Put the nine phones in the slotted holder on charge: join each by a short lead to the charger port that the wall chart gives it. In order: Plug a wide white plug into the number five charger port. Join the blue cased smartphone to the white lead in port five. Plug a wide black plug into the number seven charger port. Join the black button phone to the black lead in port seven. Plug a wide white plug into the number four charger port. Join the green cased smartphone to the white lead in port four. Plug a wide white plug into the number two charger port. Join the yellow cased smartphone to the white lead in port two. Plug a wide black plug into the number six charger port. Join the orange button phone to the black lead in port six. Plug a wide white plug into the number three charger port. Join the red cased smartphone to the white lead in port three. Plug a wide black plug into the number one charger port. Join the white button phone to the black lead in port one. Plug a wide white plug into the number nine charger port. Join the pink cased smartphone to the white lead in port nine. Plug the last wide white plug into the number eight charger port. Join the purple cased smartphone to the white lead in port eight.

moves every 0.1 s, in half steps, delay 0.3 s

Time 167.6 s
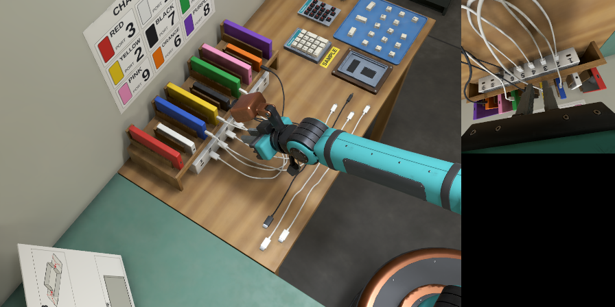C561 R503770413442565548432493427018

R567478540491544496500
R566482538495546495500
R564484537497546495500
R562488537501546496500
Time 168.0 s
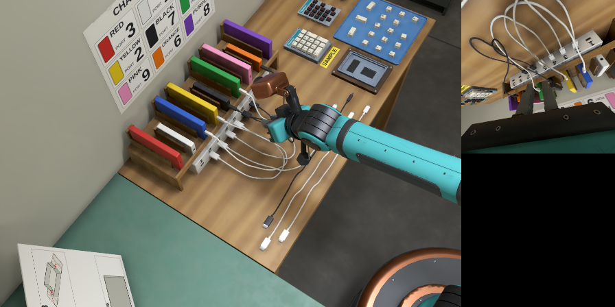C561 R516765420457571556415489449018

R560492537503544496500
R558498536505544497500
R558500536505546497500
R558504538507546495500
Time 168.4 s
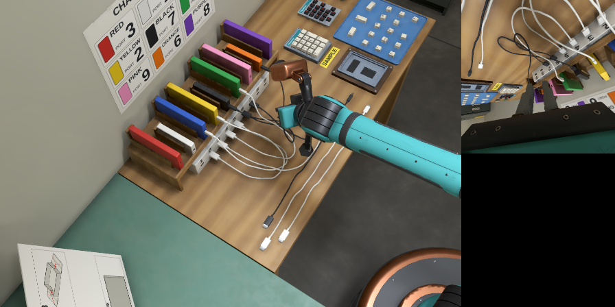C561 R528763427476573564404490475018

R556508538511544496500
R554510535513544496500
R554514533515542497500
R556520536517542495500
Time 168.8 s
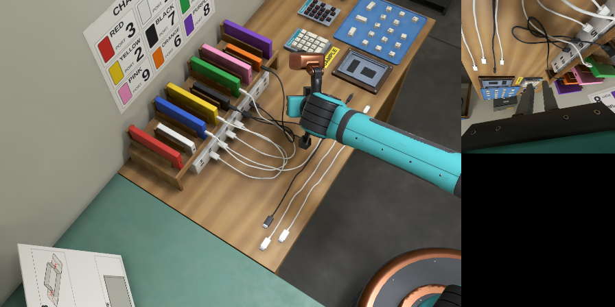C561 R540763435499570571400492506018

R556530536517540495500
R557546532516538491500
R554562527513534488500
R545576519507524487500
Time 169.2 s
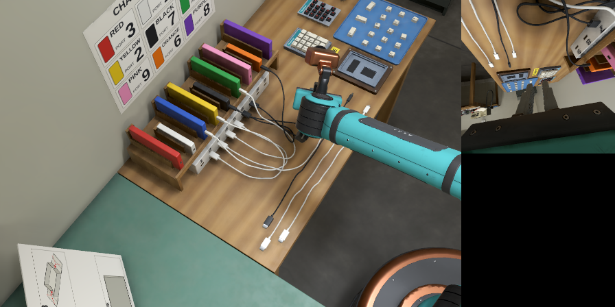C561 R549766440517564575404492528018

R536580511500516488500
R525566505498510489500
R516546501498506491500
R508524500
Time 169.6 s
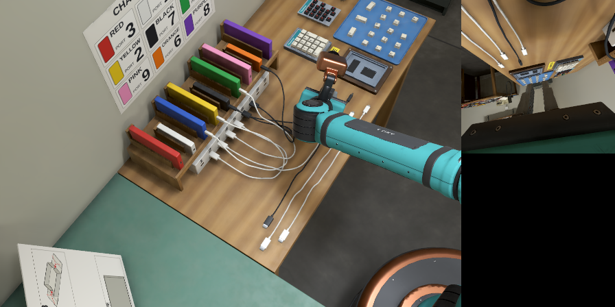C561 R558778445535557574411495545018

hold
hold
hold
hold
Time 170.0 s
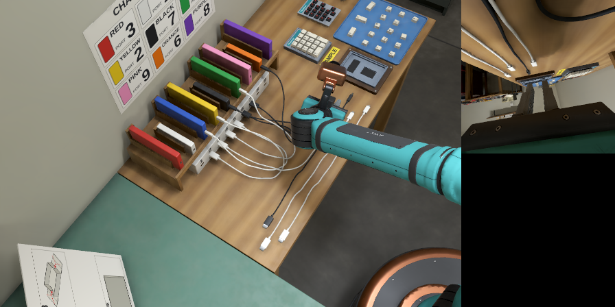C561 R561786446540556572412500548018

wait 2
R504518503498502500500
R506536509498504500500
R508548512498506500500
R506544509
R507536506
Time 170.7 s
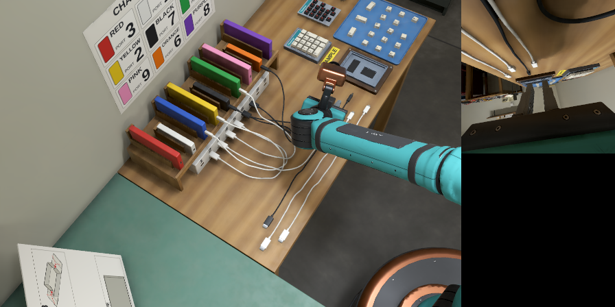C561 R561788446540557572413500549018

R505526503
R504516501
R500508500
hold
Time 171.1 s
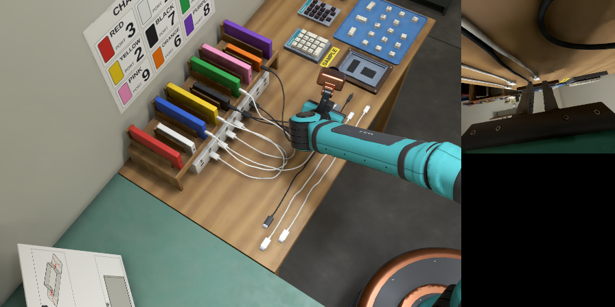C561 R562796448542557570414501551018

hold
R500498498500500500482
hold
hold
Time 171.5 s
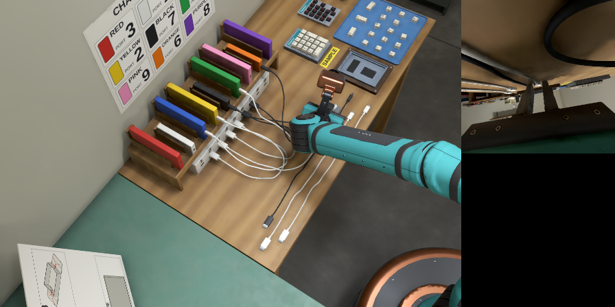C561 R562798448542557571414501551018

hold
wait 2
R497466495502498498500
R492434488503496495500
R477416471505490485500
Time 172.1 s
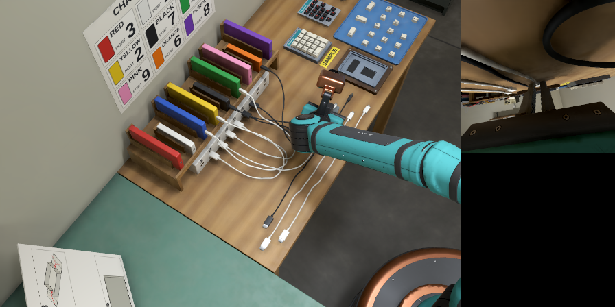C561 R562798448542557571414501551011

R464422456505482475500
R452436445507478467500
R448446443509476465500
R448456443509476465500
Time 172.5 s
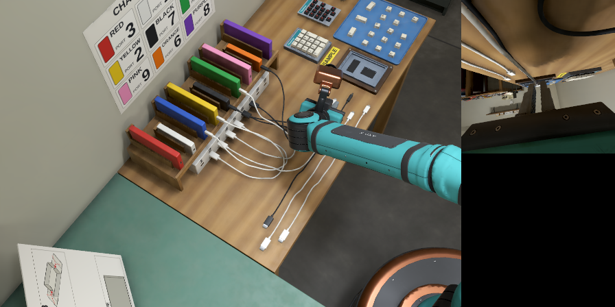C561 R558786444542552574411507546011

R448458443509476465500
R448460443509476465500
R446460442507474467500
R446462444507474467500
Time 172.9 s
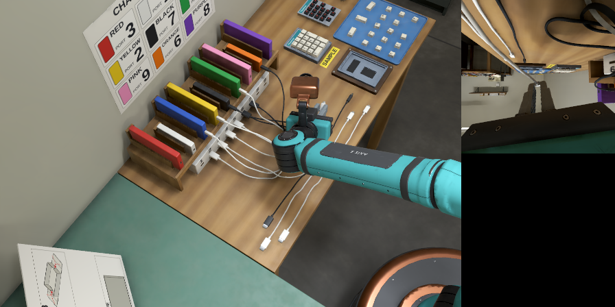C561 R547776432540536584409528531011

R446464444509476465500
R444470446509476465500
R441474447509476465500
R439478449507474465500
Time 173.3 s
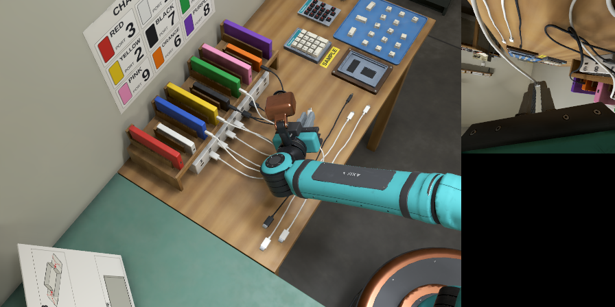C561 R538770423533526591413545519011

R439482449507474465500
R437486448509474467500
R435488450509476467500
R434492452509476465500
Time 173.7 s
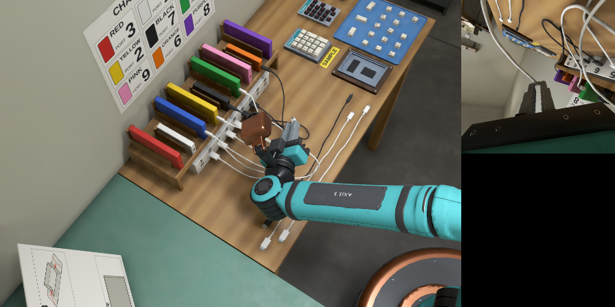C561 R526767414523514596423563509011

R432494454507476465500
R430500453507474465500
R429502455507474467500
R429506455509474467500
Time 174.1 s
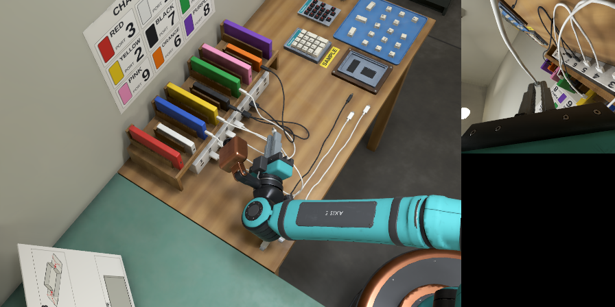C561 R514765405510506599438578502012

R428506455509474465500
R428508455509474465500
R425508456507474465500
R427508457507474465500
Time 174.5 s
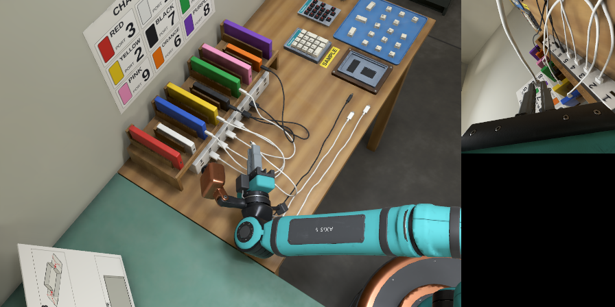C561 R500766396494500600457590497011

R427506457507474467500
R427506457509474467500
R426508461507476467500
R423510476506480471500
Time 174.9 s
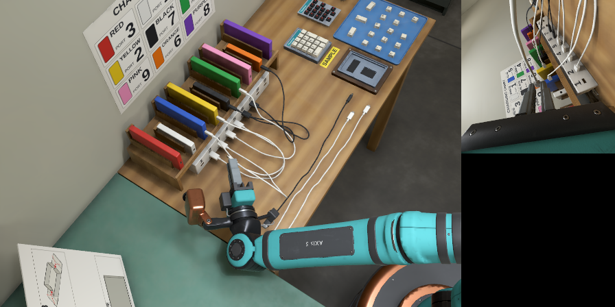C561 R486768388478498598479598497011

R425512497504484478500
R433512517
R446512526
R460508527500498500500
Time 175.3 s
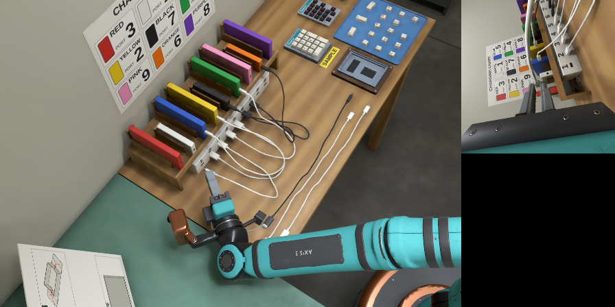C561 R472770383466500594498600500011

R471506521
R485500513
R495498505
hold
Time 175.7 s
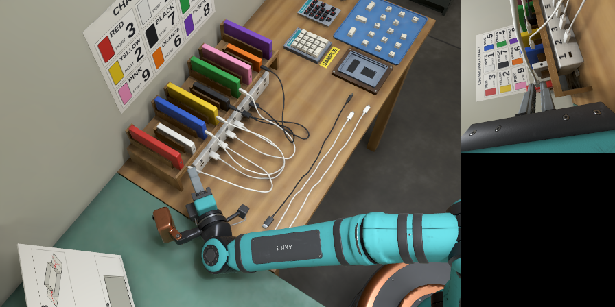C561 R462773388464500593500600500011

hold
R502498500
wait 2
R500496502500512500500
R497498504502522500500
R495500503502530500500
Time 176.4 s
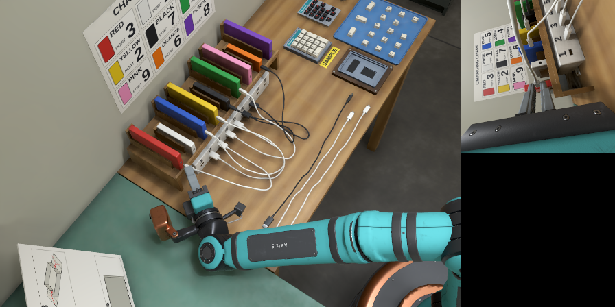C561 R462773388464500593500600500011

R495500503502530500500
hold
R499498504502510500500
R499496504
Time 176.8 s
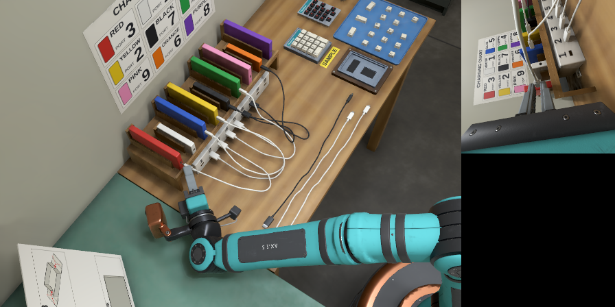C561 R461773389479499598500600501011

R497498505
R495498505
R493496507
R493496507
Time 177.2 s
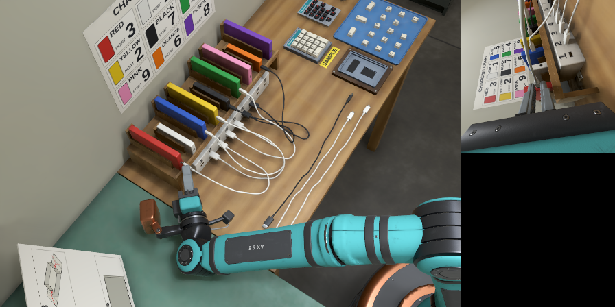C561 R460773389483498599500600502011

R493496507
R492498509
R492498509
hold
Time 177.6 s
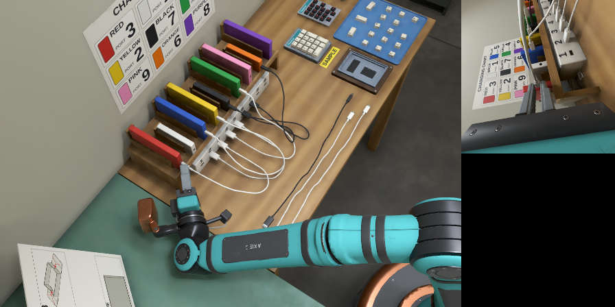C561 R459773390484498599500600502011

R497496505
hold
hold
R500496502
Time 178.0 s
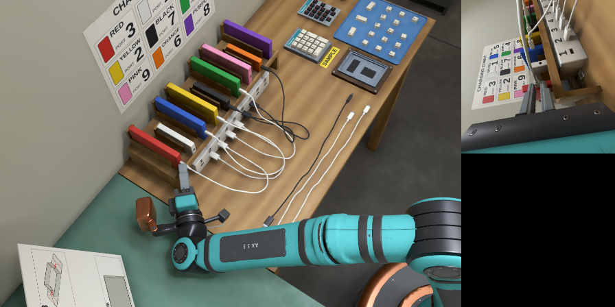C561 R458773390484498599500600502011

R502496500
R504496501
hold
hold
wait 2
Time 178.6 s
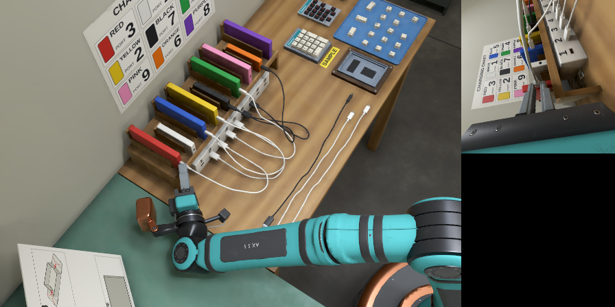C561 R458773390483498599500600502011

R504496503500500502500
hold
hold
R504496501
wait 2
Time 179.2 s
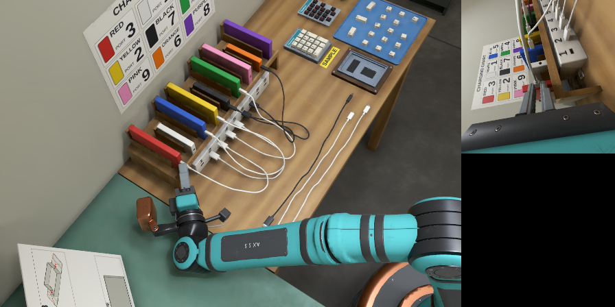C561 R458773390483499598500600501011

R504496501500500500515
R504496501500500500508
hold
hold
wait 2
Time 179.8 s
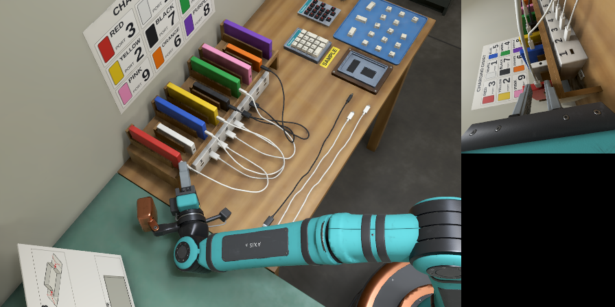C561 R459773391482499598500600501019

R502496500
hold
R500496500
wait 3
R506498483
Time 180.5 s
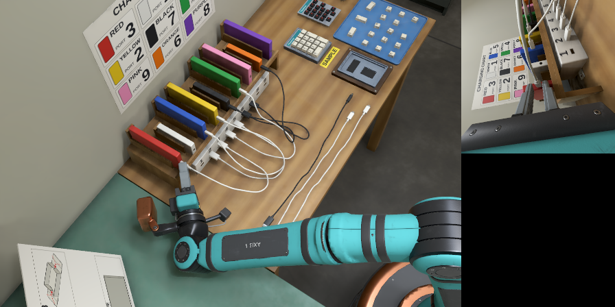C561 R458773390483499598500600501019

R511494466
R519476447499494504500
R526452442496488507500
R534430452494480511500
R539422467489474514503
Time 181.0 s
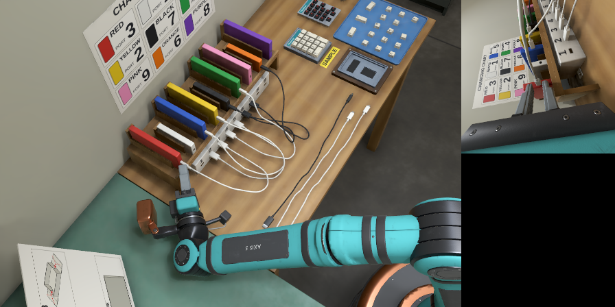C561 R460772385482499598499600501019

R540436482484468511500
R539458488480464508500
R537478489478462506500
R535490489479460504500
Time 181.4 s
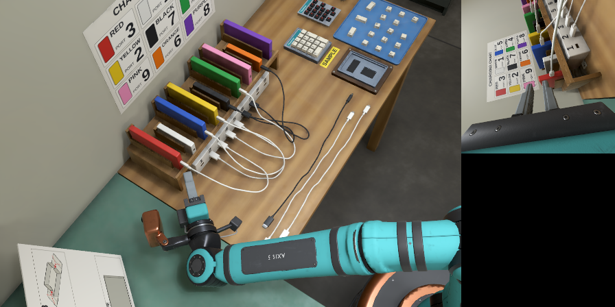C561 R466759378467503594492600494022

R537496489477460502500
R537500489476462499500
R538502491474462499500
R536504491474462499500
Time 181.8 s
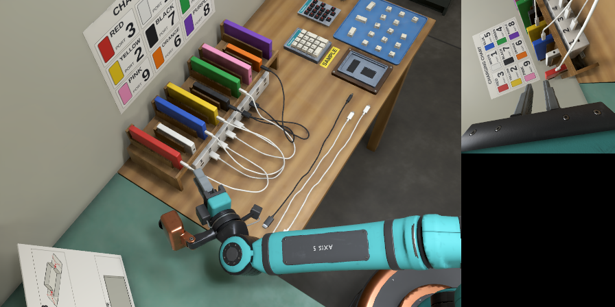C561 R471757376447512584492598481022

R538506491474462499500
R539506489474464497500
R541508490473466494500
R539506489473468492500
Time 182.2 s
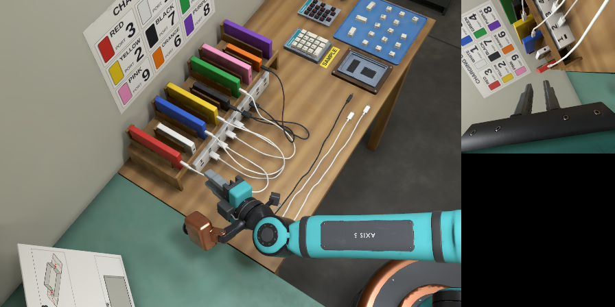C561 R479758374427525564500593463022

R532506492479474494500
R522502494484480497500
R513500496488486498500
R513502496491490496500
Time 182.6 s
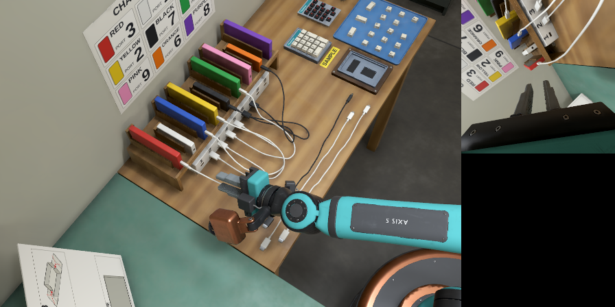C561 R485759372418536545511586451022

R515504497491490494500
R517506495489488494500
R526506495484482491500
R532508494478476489500
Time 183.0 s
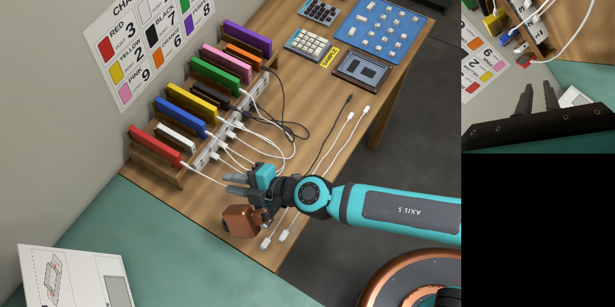C561 R487760371415540534517582446022

R536508491472472486500
R536508491471472484500
R536508491471472482500
R536510491471472480500
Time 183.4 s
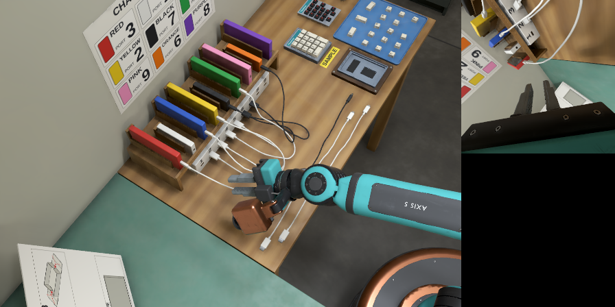C561 R492761370414548519529575440022

R534512493469472480500
R532512492469472480500
R532516492470474478500
R532516492472474478500
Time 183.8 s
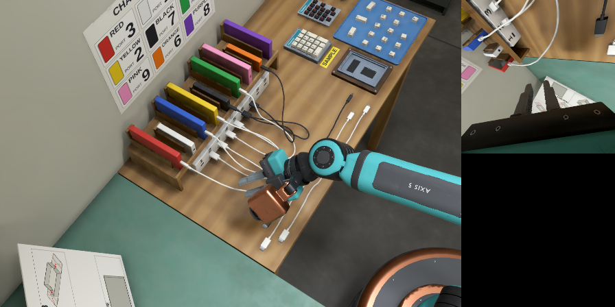C561 R499764369420560491550556434022

R530524492470476476500
R530528492470476476500
R531540490471478474500
R531552488470480476500
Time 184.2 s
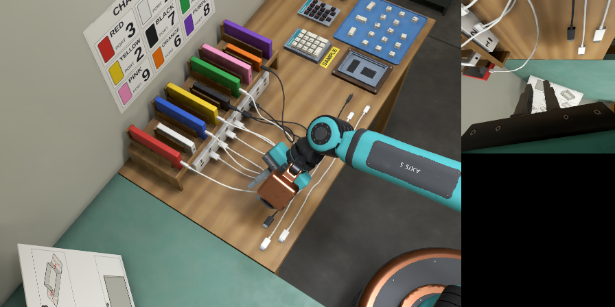C561 R505767367432566467567536435022

R529564488472484476500
R527572489476490479500
R520562490483494482500
R514544491488496489500
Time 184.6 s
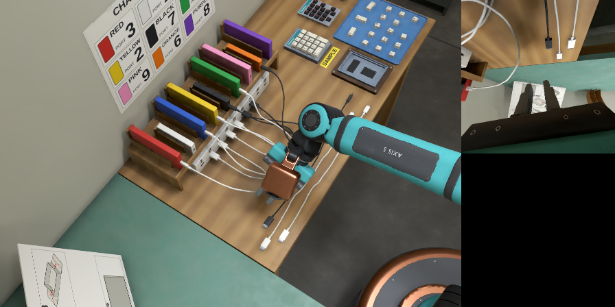C561 R511776366448567447578513439022

R507522495493498494500
hold
R502500498
hold
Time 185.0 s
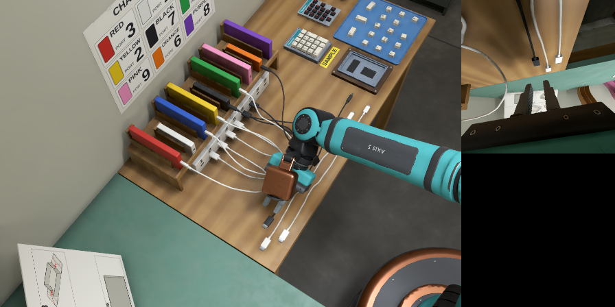C561 R513785364455566440581501441022

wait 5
R500498498
hold
R500500498
hold
R500498498
hold
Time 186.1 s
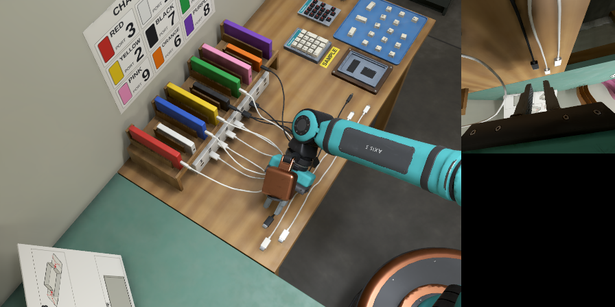C561 R513786364455565439581500441022

R501500496
R497518493500502500500
R494536489502504498500
R493546486502506498500
R494546489
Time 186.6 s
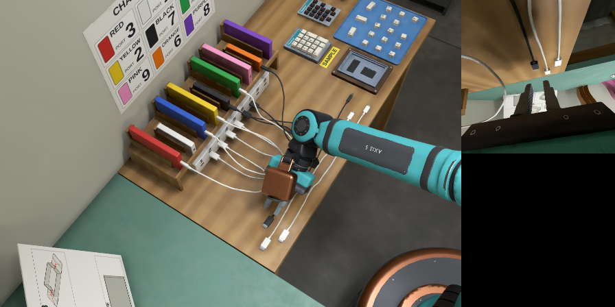C561 R513788363455565439580500440022

R497536493
R499528496
R499516496
R499508496
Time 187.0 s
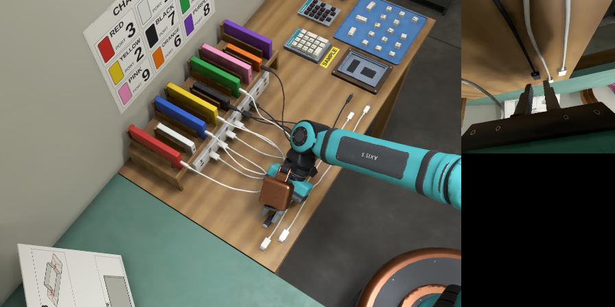C561 R512796362454566441579500439022

hold
hold
R502498498500500500478
hold
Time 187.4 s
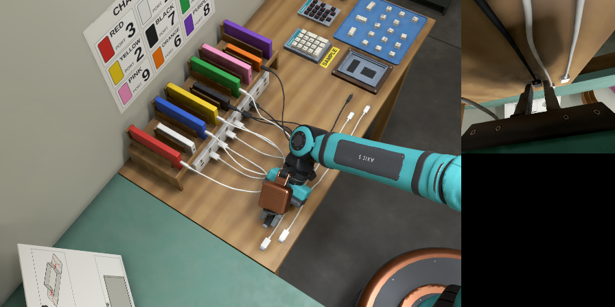C561 R511798361454566441579500439022

hold
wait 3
R498470502503504507500
R495446503505508513500
R492434509508516522500
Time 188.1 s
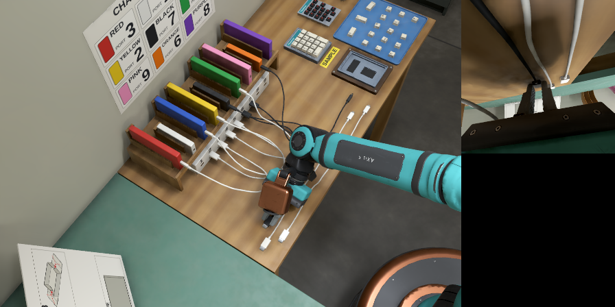C561 R511798361454566441579500439015

R489444514509524526500
R484454517507530528500
R482464517507532528500
R480470518505532526500
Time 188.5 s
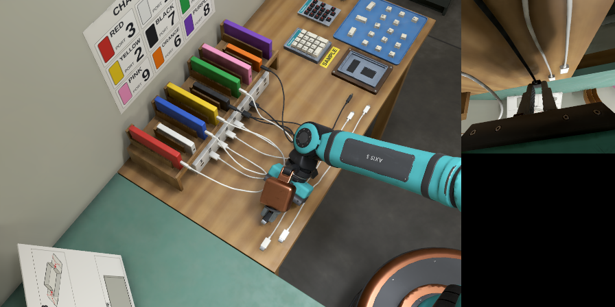C561 R510789363442563448573511432015

R480474520505534526500
R480476520503534523500
R480476520504536521500
R479476522504538521500
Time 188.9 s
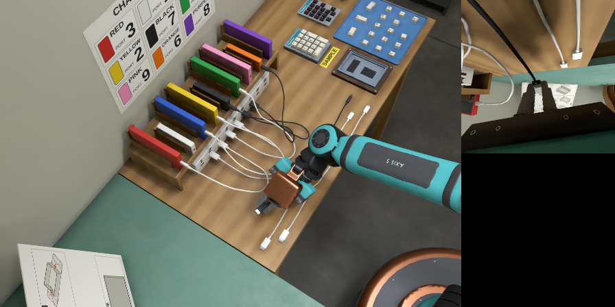C561 R506783367423553464555524420015

R477474524504538519500
R476474526503540517500
R474472527503540515500
R474472527502540513500
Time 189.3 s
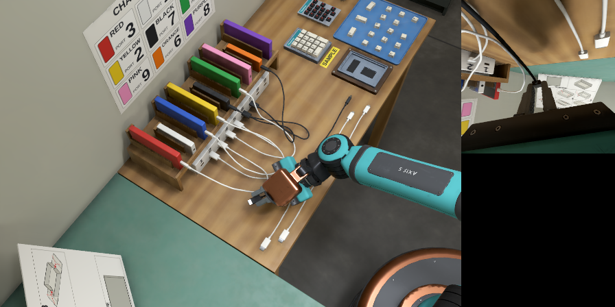C561 R502779370412544481534531411015

R474470527500540510500
R474468529496542507500
R471468531493542507500
R469468531491540502500
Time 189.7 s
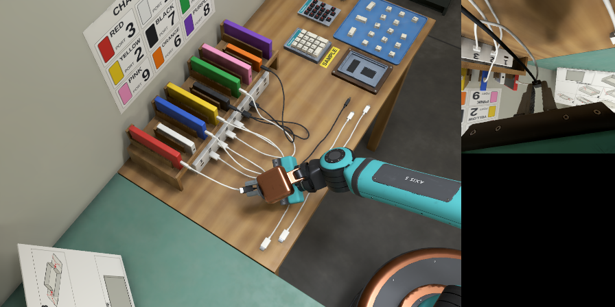C561 R497774376407535507506534406015

R469468531488540500500
R469468531486538497500
R471468531482538496500
R471470531479534494500
